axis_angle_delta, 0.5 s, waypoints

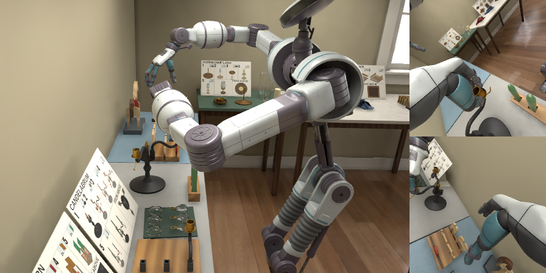R 623 -489 1171, -1 0 -100, 85 53 0, 119, tips 21 -14 152, 30 130 154, 6 130 154. L 545 -151 1017, 4 -6 -100, 46 89 -3, 22, tips 22 -36 152, 34 -78 154, 9 -79 154. Base. Camera 564 1438 1653, -8 -92 -37, -100 7 4

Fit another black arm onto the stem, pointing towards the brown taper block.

right position: 0.1 0.0 0.0; thumb: 0.0 0.0 0.0; index: 0.0 0.0 0.0; middle: 0.0 0.0 0.0
left position: 0.2 0.0 -0.1; rotation: 0.94 -0.18 0.29 0.1; gripper: 5.0; thumb: 0.0 1.4 0.1; index: -0.1 -1.8 -0.1; middle: 0.0 -1.6 0.0
base: 0.0 0.0 0.0
